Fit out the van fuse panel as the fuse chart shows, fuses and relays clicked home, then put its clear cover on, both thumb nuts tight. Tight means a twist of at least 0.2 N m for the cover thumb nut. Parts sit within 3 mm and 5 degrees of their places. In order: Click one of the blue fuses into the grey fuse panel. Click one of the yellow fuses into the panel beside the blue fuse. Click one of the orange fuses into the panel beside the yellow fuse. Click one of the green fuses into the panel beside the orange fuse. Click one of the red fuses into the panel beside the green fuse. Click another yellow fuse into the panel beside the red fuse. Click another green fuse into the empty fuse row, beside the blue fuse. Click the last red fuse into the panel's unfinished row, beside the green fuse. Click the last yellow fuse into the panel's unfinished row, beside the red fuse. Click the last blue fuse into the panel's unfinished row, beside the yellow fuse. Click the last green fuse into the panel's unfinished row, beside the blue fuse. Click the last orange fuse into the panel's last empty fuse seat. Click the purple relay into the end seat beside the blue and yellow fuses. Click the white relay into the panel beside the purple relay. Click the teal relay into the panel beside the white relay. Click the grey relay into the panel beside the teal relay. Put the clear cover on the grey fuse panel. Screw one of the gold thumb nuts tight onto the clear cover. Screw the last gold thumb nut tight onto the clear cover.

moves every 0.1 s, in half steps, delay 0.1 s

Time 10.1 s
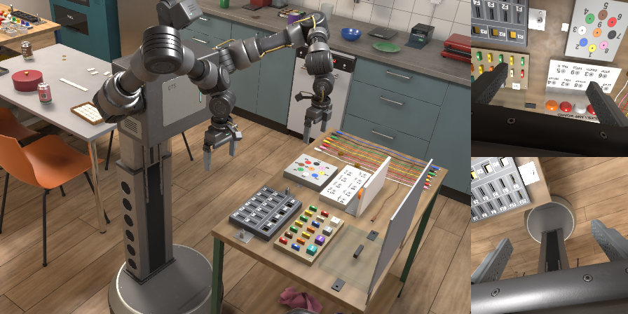C533 R500726578500600500434500425110e459619546 L588733637500600500566500575110e585648696

hold
R500494500 L500494500
R500480500e500482500 L500480500e500482500
R500462500e500462500 L500462500e500462500
R498448501e500448500 L500446500e500448500
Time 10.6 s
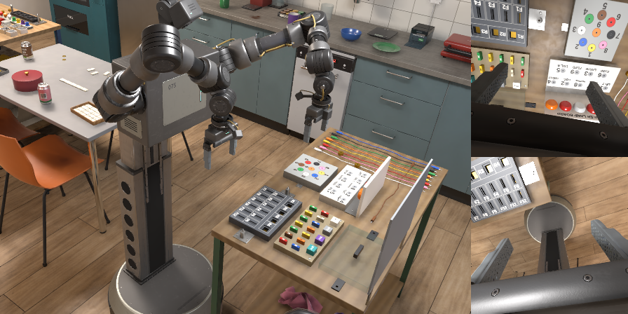C533 R500722578500600500434500425110e459616546 L588729637500600500566500575110e585645696

R498444501e496446502 L498444501e498446501
R498446501e496450500 L498444501e498448501
R500456500e502456499 L498456501e500456500
R500474500e508468498 L500474500e504468498
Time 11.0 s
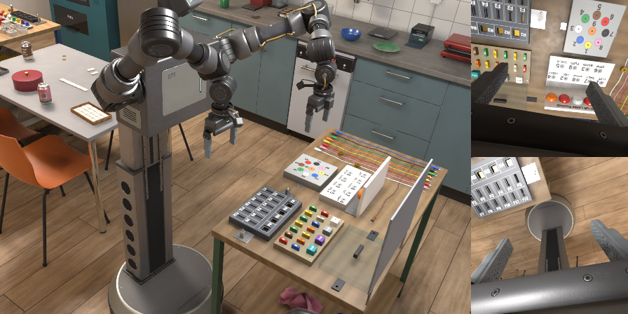C533 R500712578500600500434500425110e458606546 L588719637500600500566500575110e585635696

hold
hold
hold
hold
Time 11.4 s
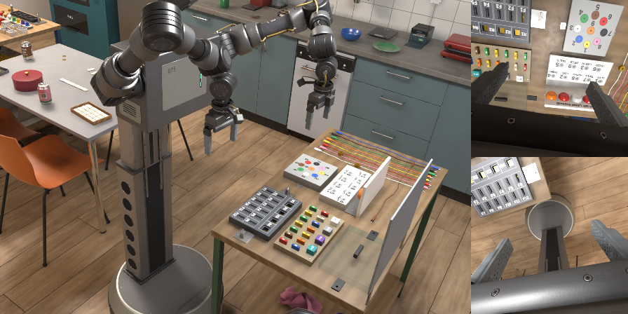C533 R500711578500600500434500425110e459604546 L588718637500600500566500575110e585633696

hold
B500500499
B499500494
B496500485
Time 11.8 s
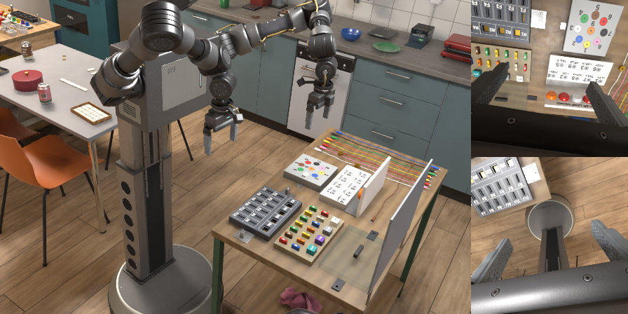C533 R500711578500600500434500425110e459604546 L588718637500600500566500575110e585633696

B494500474
R495498498 L496498497 B492500463
L494496497 B490500454
L495498496 B487501445
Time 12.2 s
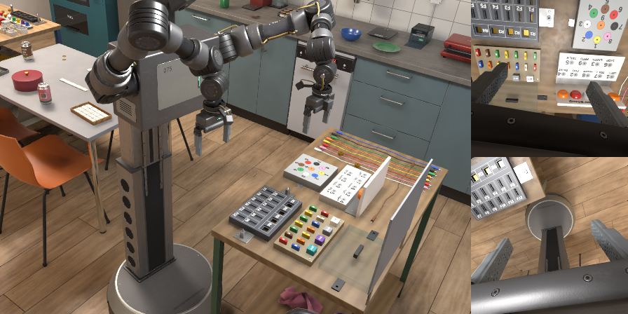C533 R491711576500600500428500431110e450604547 L585718627500600500572500570110e586633688

L496498497 B485501437
B484501431
B483501426
B482501422
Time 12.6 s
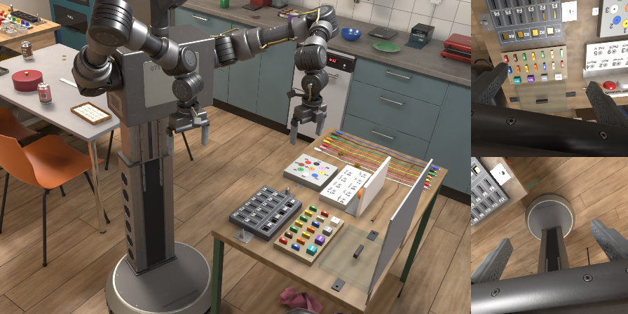C533 R468711572500600500415500448110e419604553 L570718601500600500585500553110e584633659

R497500499 L497498499 B481501419
B481502417
B481502415
B481502418
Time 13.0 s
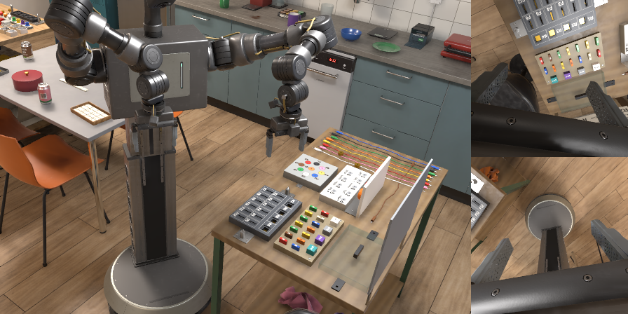C533 R445711573500600500406500467110e397604563 L550718581500600500594500533110e578633637

B482502422
B483501426
B484501430
B485501436
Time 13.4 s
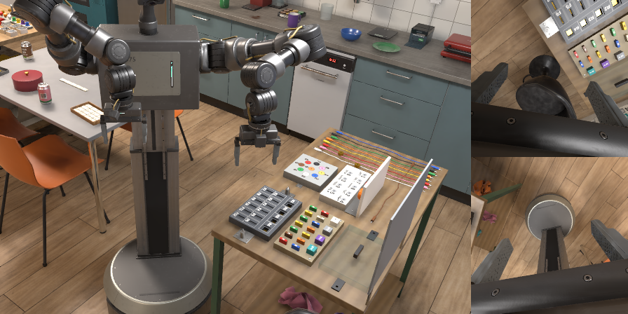C533 R418711581500600500400500491110e367604587 L523717562500600500600500509110e561633607

L503500501 B487501443
B489501452
R503500501 B491501461
B493501471
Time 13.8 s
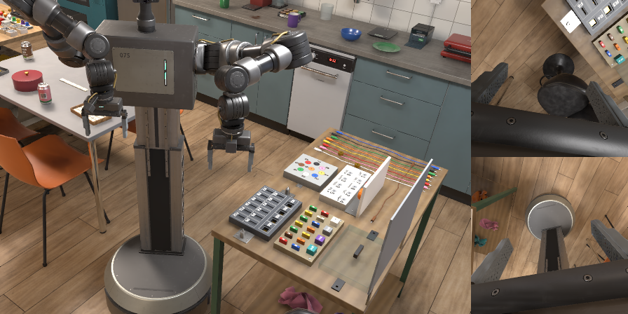C533 R404711589500600500400500506110e354604602 L504717555500600500600500494110e549633594

R504500500 L504502500 B496501482
B498500492
R504500498 L504502500
L503500501
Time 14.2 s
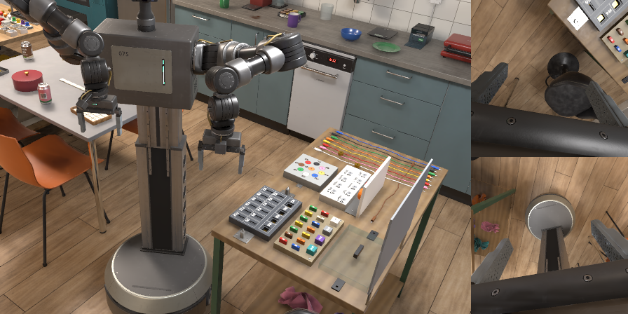C533 R402711591500600500400500509110e352604606 L501718554500600500600500491110e547633591

hold
hold
hold
R496500502 L520514508500522500460
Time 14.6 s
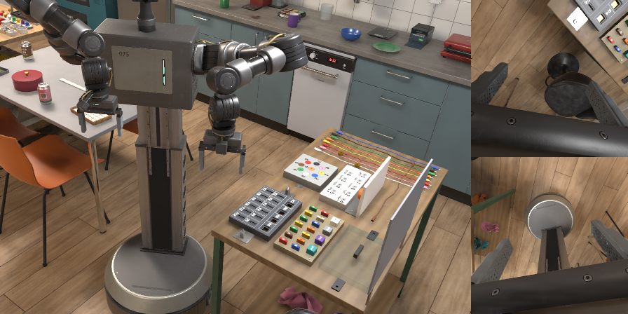C533 R402711591500600500400500509110e352604605 L501718554500600500600500491110e547633591

R494500501 L546530514500544500460
R491500500 L576550523500558500460
R488498502 L593560530500560500460
R481498503 L601566533500560500460e571544549
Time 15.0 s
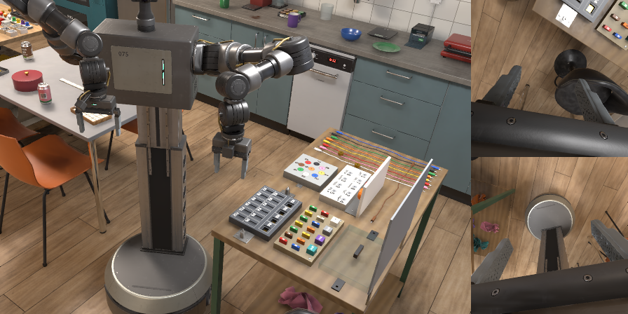C533 R400711591500600500400500509110e350604606 L513726558500600500591500459061e557639597

R473500505 L602568535500562500461e569546554
R466500504 L599566534499560498500e563546555
R462500504 L596566533499560498500
R459500504 L598566532499560498500
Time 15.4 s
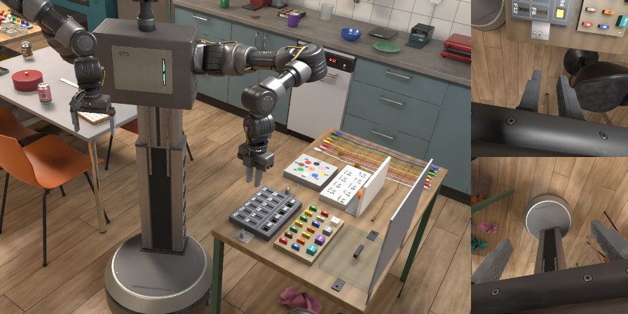C533 R394711592500600500400500509110e345604607 L532739565500600500568500427022e569648608

R459500504 L601566533500560500500
R457500504 L602566535500560500500e551562566
R457500504 L601566533500560500500e542562564
R457500504 L598566532499560498500e537560562
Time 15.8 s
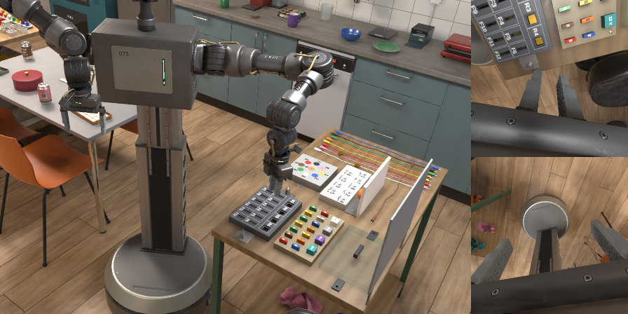C533 R387711593500600500400500509110e339604609 L549750570499600500539501408022e577657617

R455500505 L600566531499562498500e531556558
R457498504 L599566534499562498500e525552557
R462500504e461510512 L601566533499560498500
R466500504e460514505 L599568534500560500500e514534540
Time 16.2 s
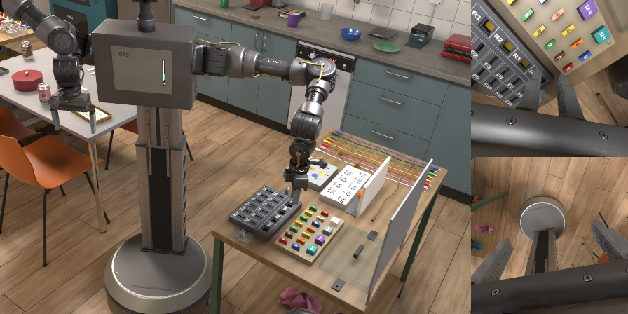C533 R378711593500600500400500509110e329606613 L571765578500600501495501400022e584669631

R471500504e462514502 L595568529498560501500
R474502502e471514504 L587584529499562498500
R479500502e480508508 L572592521499560498500
R485500501 L546590514499550498500e490528476
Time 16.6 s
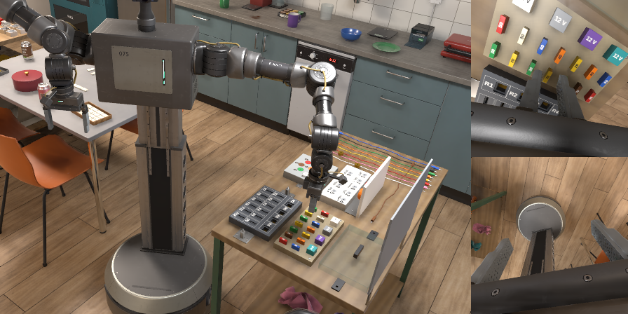C533 R374711594500600500400500509110e324608613 L586778583500600500461500408022e585673634

R491500500 L524578508498538501500e490534481
R496500500 L508548503498522501500
hold
hold
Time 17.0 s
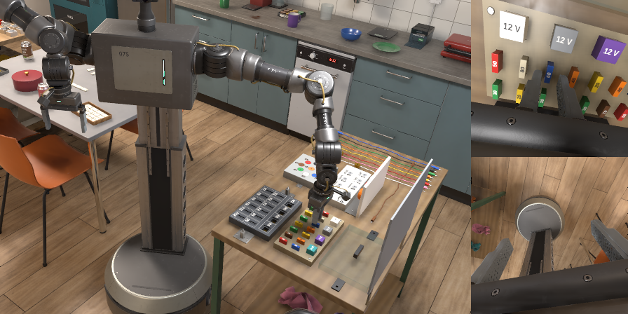C533 R372711594500600500400500509110e322608614 L591791585499600500441500419022e583679629

hold
hold
hold
L500514500
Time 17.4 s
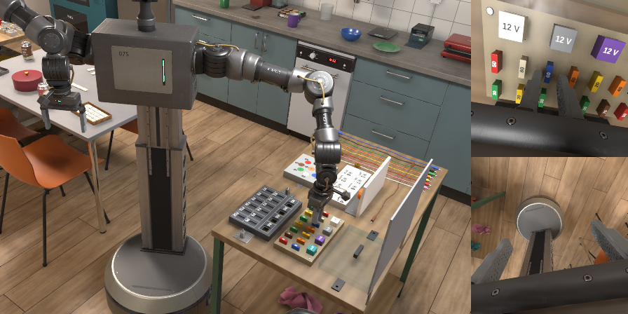C533 R372711594500600500400500509110e322608614 L591790585500600500442500419022e583679629

L503526501501498497500
L502530504
L500524500
hold
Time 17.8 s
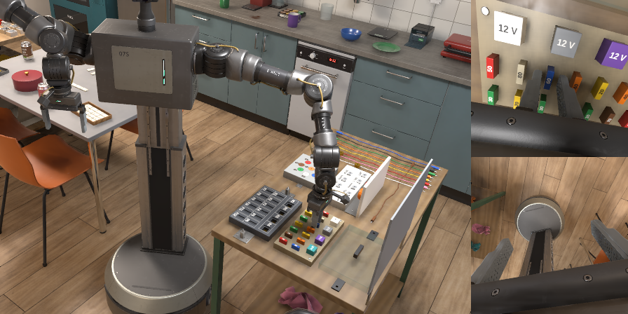C533 R372711594500600500400500509110e322608614 L591795585501600500442501418022e582681627

L500504500
hold
L499500503500500500478
L498500501
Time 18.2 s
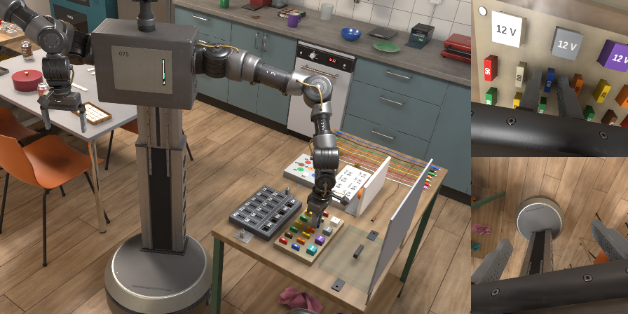C533 R372711594500600500400500509110e322608614 L591796585501600500442501418022e582681627

hold
hold
hold
hold
L500486500
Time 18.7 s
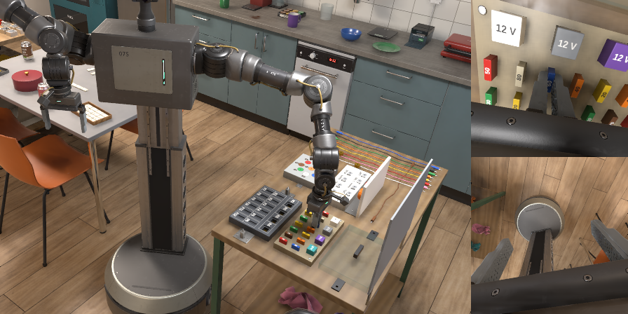C533 R372711594500600500400500509110e322608614 L591796585501600500442501418008e582681627

L500462500
L494440510
L479432529497500499500
L463444554496500497500
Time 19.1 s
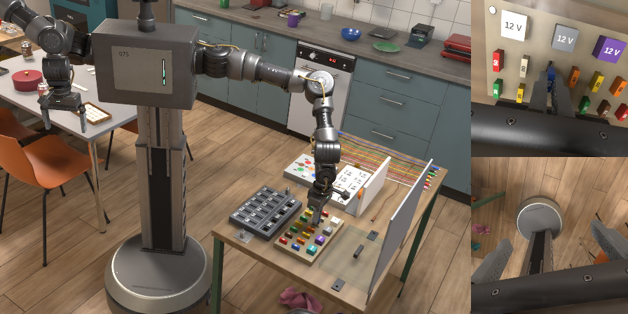C533 R372711594500600500400500509110e322608614 L591788586501600500442501418008e583679630

L448470573495500494500
L440490584495500494500
L436500588495500491500
L435500586494500492500
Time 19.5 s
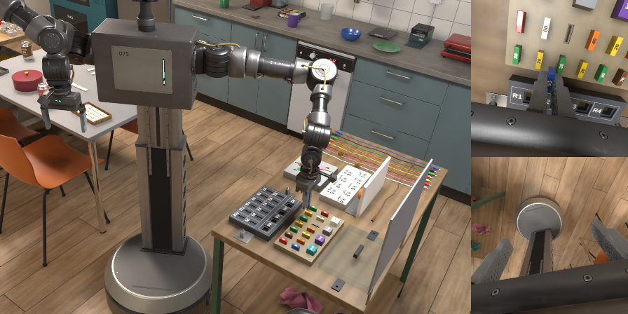C533 R372711594500600500400500509110e322608614 L581783599505600496442500418008e587675646

L435500586494500492500
L435502586495500494500e502498555
L436506588496500493500e501498536
L447516571e501496511
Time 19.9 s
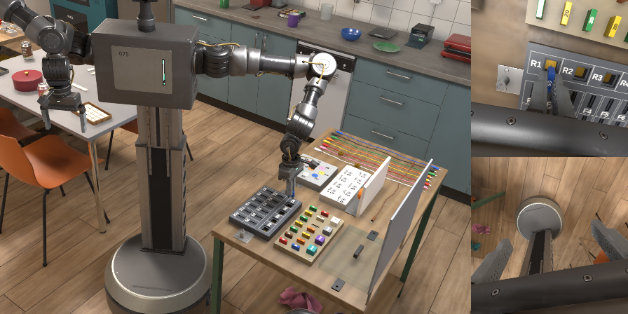C533 R372711594500600500400500509110e322608614 L568783616511599493442500418008e588673658

L465532550499500498500e500496482
L483536523e499502473
L493524508
L498508501
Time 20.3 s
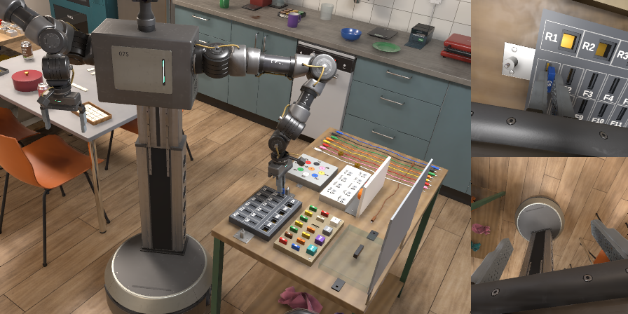C533 R372711594500600500400500509110e322608614 L562789624512599492442501418008e588673656

hold
hold
hold
hold
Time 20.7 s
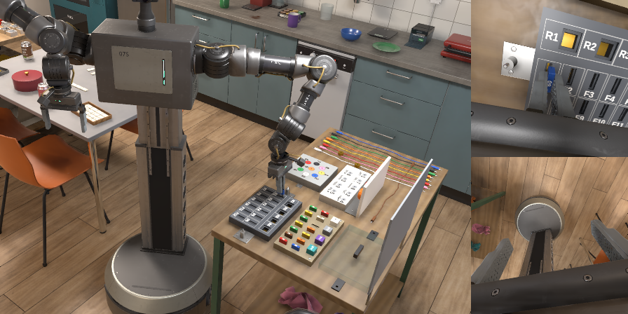C533 R372711594500600500400500509110e322608614 L561789625512599492442500418008e588673656

L501512502
L500522504501502502500
L499520507502502504500
L497508504504500507500
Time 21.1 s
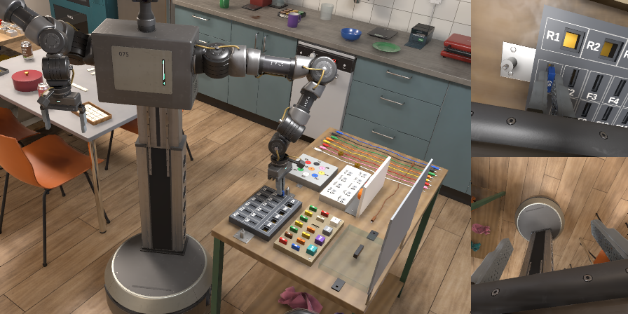C533 R372711594500600500400500509110e322608614 L562792625511599492442500419008e588674654

L500506500510500515500
L504510498516500521500
L504520498514500518500
L502528499
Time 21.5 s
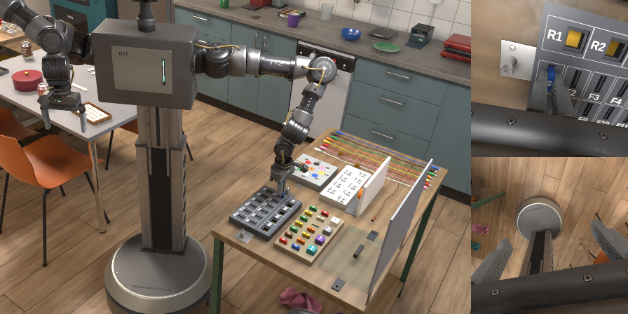C533 R372711594500600500400500509110e322608614 L562793625501600499442500419008e588674654

L502530499
L500536500
L500528500
hold
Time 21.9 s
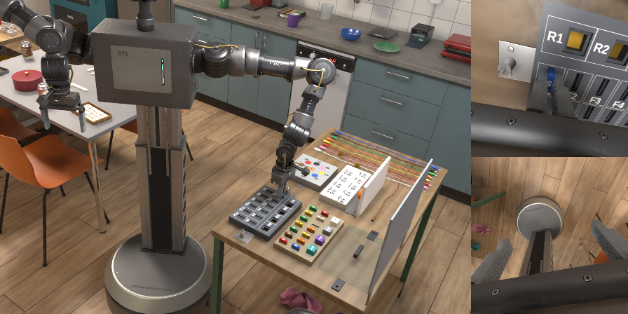C533 R371711595500600500400500509110e322608614 L562795625500600500442500419008e588675652

hold
hold
hold
L500516500
L500506500500500500514
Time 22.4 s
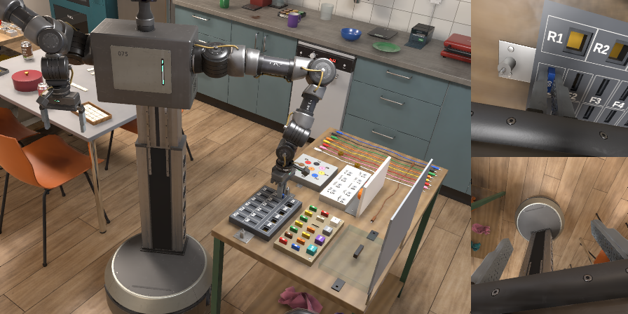C533 R371711595500600500400500509110e322608614 L562795625500600500442500419008e588675652

L500504500
hold
hold
L498492501
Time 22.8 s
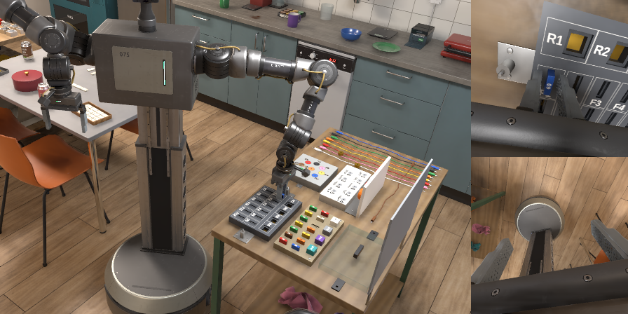C533 R372711594500600500400500509110e322608614 L562796625500600500442500419022e588675652

L501474497
L507454492
L530454471
L555468446
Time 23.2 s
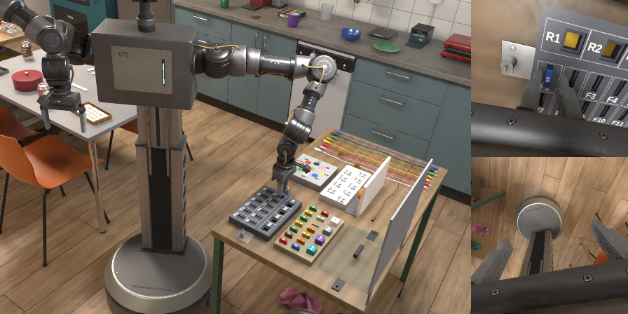C533 R372711594500600500400500509110e322608614 L563790624500600500442500419022e588674655

L571486429
L574496421
L574502422
L573504423500500500500
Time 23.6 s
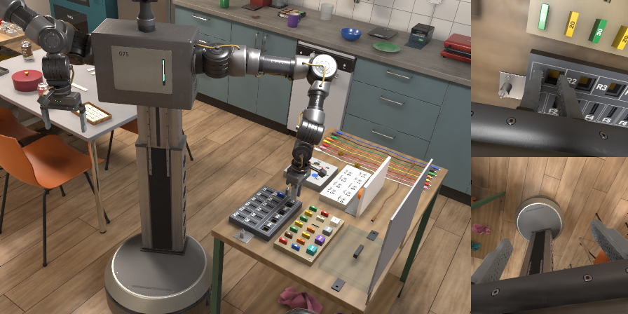C533 R372711594500600500400500509110e322608614 L578787609500600500442500419022e588674651

L558516442
L539526462
L518524484
hold
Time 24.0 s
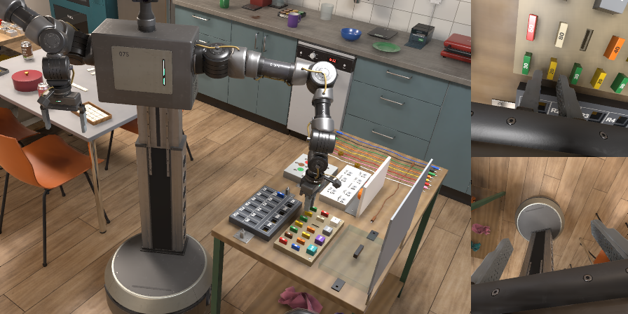C533 R372711594500600500400500509110e322608614 L587791600500600500442500419022e587677643

hold
hold
hold
hold
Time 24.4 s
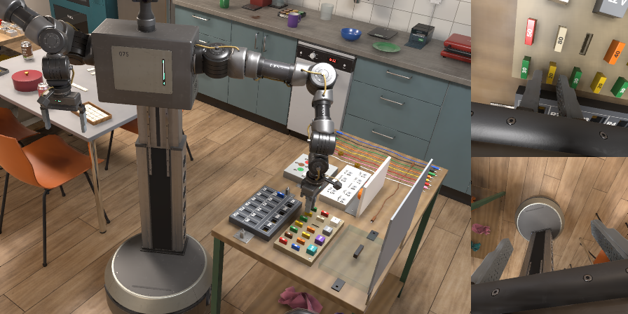C533 R372711594500600500400500509110e322608614 L587791601500600500442500419022e587677643

L498514496
L500526496
L498530496
L500522500
L500512500
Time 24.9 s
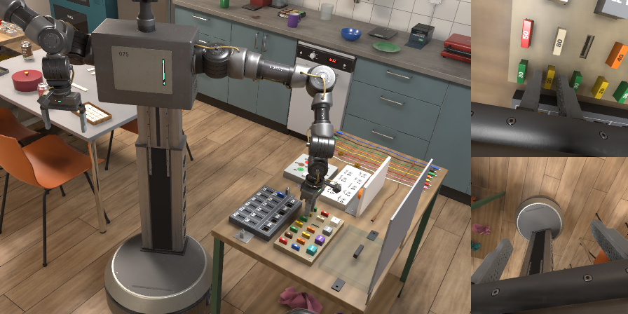C533 R372711594500600500400500509110e322608614 L587795600500600500442500419022e586679640

hold
hold
L498500501500500500478
hold
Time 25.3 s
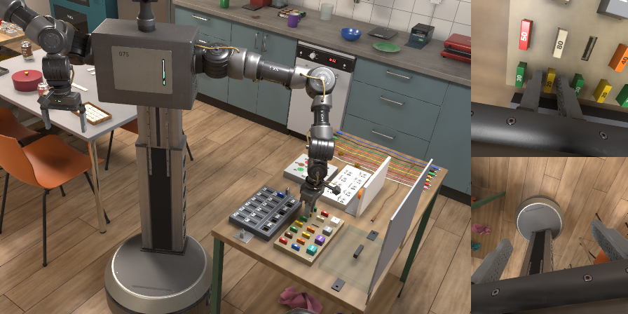C533 R372711594500600500400500509110e322608614 L587796600500600500442500419022e586679640

hold
hold
hold
hold
L500494500
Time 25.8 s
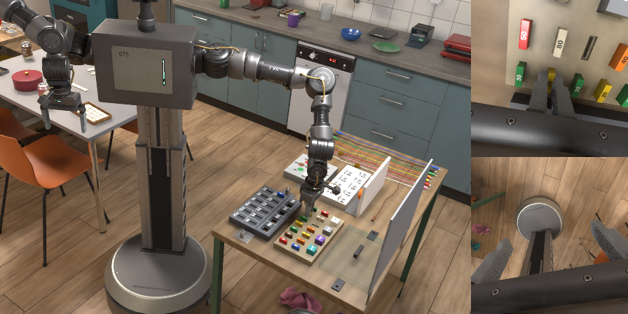C533 R372711594500600500400500509110e322608614 L587796600500600500442500419008e586679640

L500470500
L496442502
L471432518496500497500
L442440535494500492500
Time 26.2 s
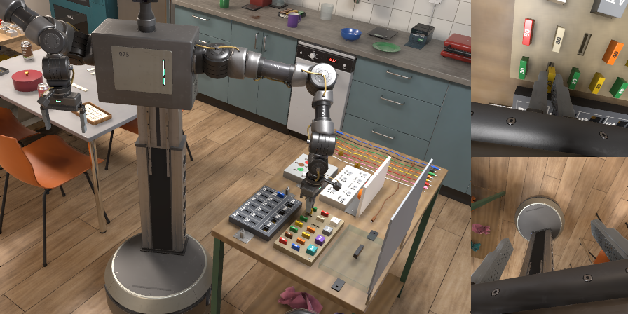C533 R372711594500600500400500509110e322608614 L586789600500600500442500419008e587677643

L414464552492500489500
L401484557492500489500
L394500560492500489500
L398506556492500489500
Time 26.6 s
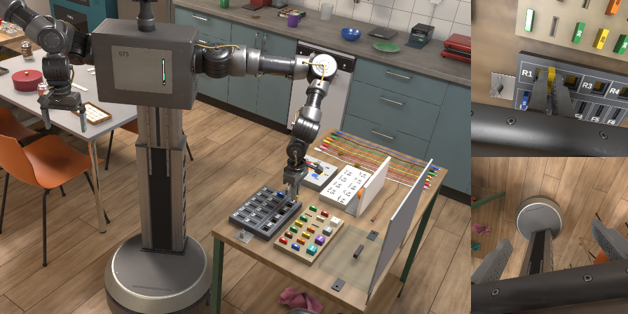C533 R372711594500600500400500509110e322608614 L567783611509599494442500419008e588673653

L423524543
L450538529
L478534514
hold
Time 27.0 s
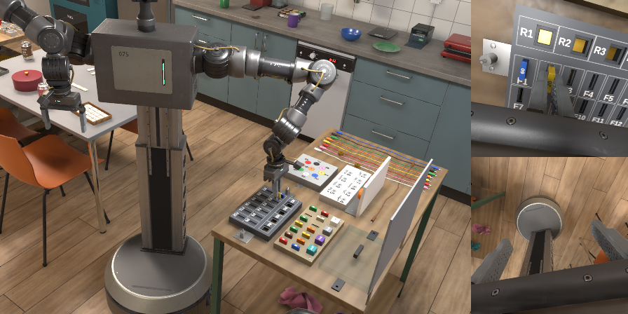C533 R372711594500600500400500509110e322608614 L556788617512599492442500419008e588676648

hold
hold
hold
L498510501
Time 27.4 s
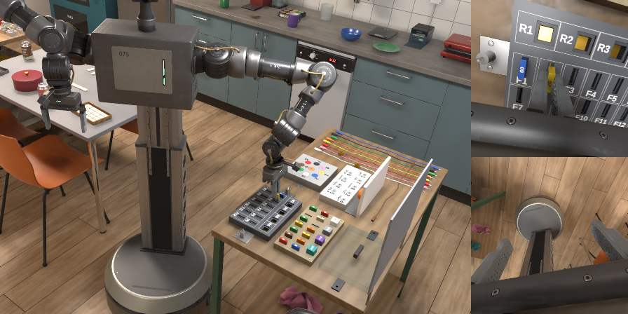C533 R372711594500600500400500509110e322608614 L556789617512599492442500419008e587676647

L498522501
L496520502501500502500
L496510502504500507500
L500506500510500515500
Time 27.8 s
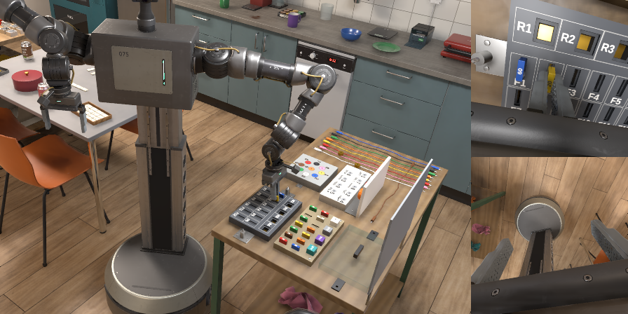C533 R372711594500600500400500509110e322608614 L556792617511599492442500419008e587678645

L504510498516502521500
L504518498511500517500
L502526499
L502530499501500502500
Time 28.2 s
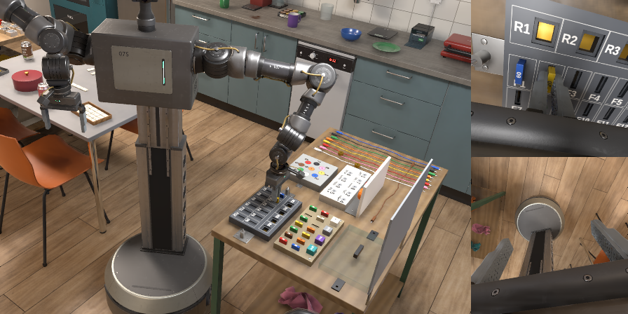C533 R372711594500600500400500509110e322608614 L556794617500600499442500419008e587677645

L500534500
hold
L500536500
hold
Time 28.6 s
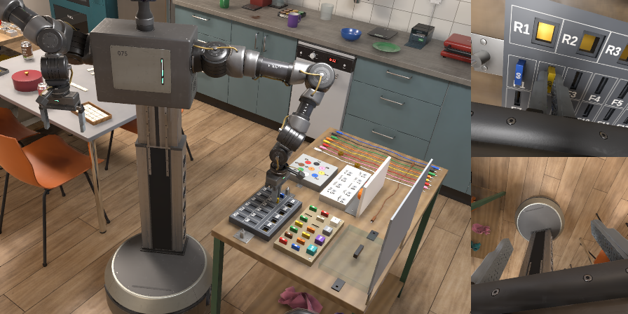C533 R371711595500600500400500509110e322608614 L556794617500600499442500419008e587678645

L500534500
hold
L500518500
L500508500
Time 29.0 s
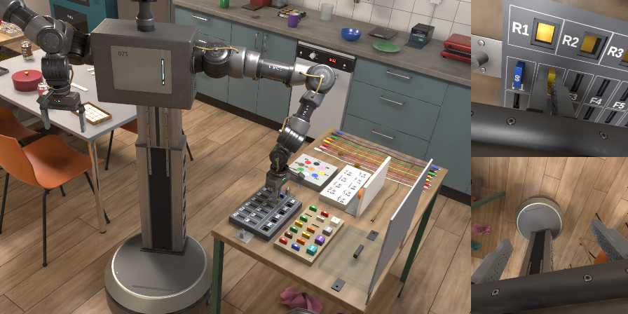C533 R371711595500600500400500509110e322608614 L556795617500600499442500419008e587678644

L500504500500500500514
hold
hold
hold
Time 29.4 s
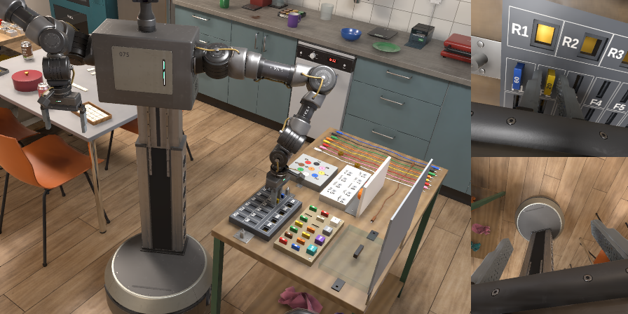C533 R372711594500600500400500509110e322608614 L556796617500600499442500419022e587679644

L498484501
L501458497
L517446477
L540458447
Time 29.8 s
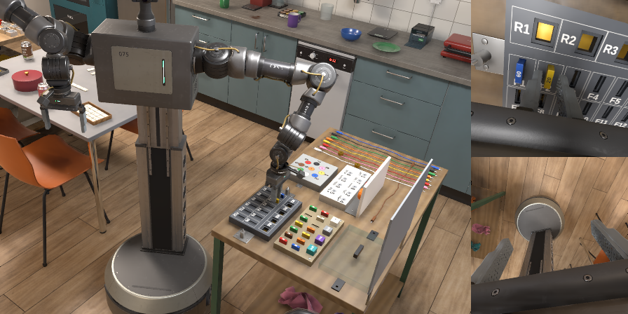C533 R372711594500600500400500509110e322608614 L557790616500600499442500419022e588676647

L558476422
L567492408
L569498403
L569502403e489512445
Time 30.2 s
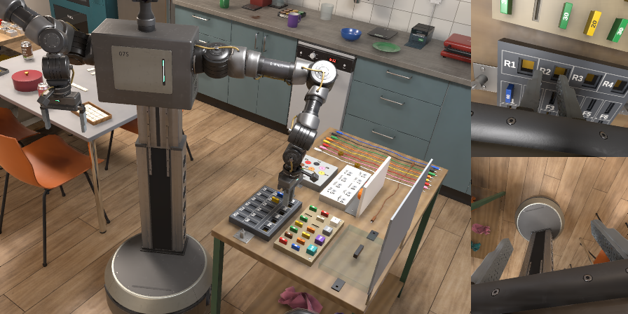C533 R372711594500600500400500509110e322608614 L567787602500600499442500419022e587676645

L570500405500500500500e484510436
L569500407
L559508419
L544522438
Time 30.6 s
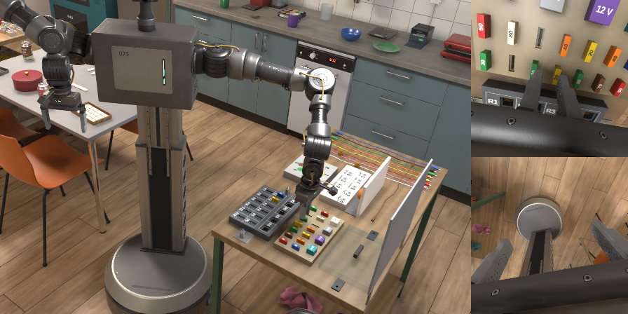C533 R372711594500600500400500509110e322608614 L582787582499600500442499419022e583679630

L526528464
L512518485
hold
hold
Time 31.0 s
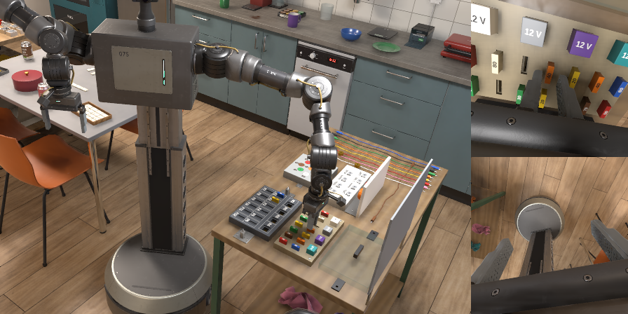C533 R372711594500600500400500509110e322608614 L586791577500600500442500419022e581682625

hold
hold
hold
L499516498
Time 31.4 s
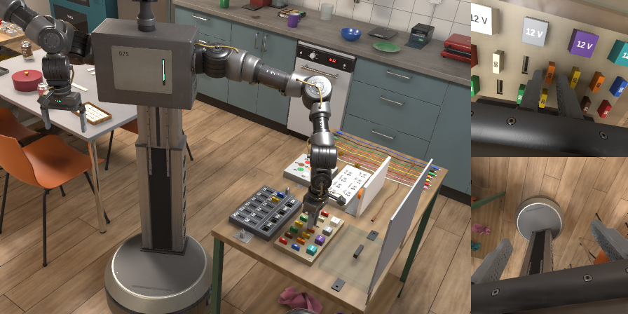C533 R372711594500600500400500509110e322608614 L586791577500600500442500419022e581682625

L499528498
L498532501
L498524501502500499500
L501514502
